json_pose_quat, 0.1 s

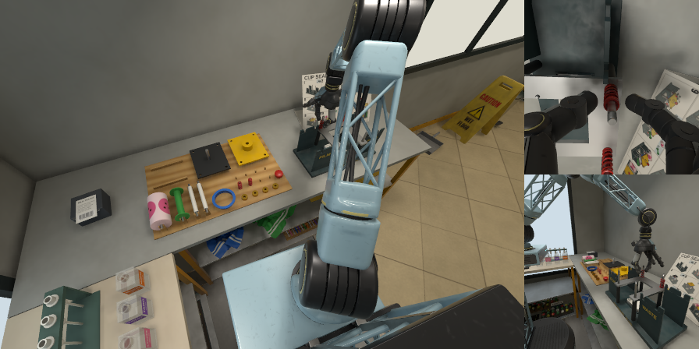R 725 -383 186, 3 -1 -100, 100 8 3, 33, tips 0 -29 175, 30 123 159, 0 27 178, -30 124 157. Base. Head -19 53. Camera 10 179 888, 57 -20 -80, -33 -94 0
{"arm": {"position": [0.725, -0.383, 0.186], "rotation": [0.013, 0.679, 0.734, 0.005], "gripper": 0.033, "thumb": [0.000, -0.029, 0.175], "index": [0.030, 0.123, 0.159], "middle": [0.000, 0.027, 0.178], "ring": [-0.030, 0.124, 0.157]}, "base": [0.000, 0.000, 0.000], "head": [-0.335, 0.927]}

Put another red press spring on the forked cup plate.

{"arm": {"position": [0.725, -0.383, 0.201], "thumb": [0.000, -0.030, 0.175], "index": [0.030, 0.125, 0.156]}}
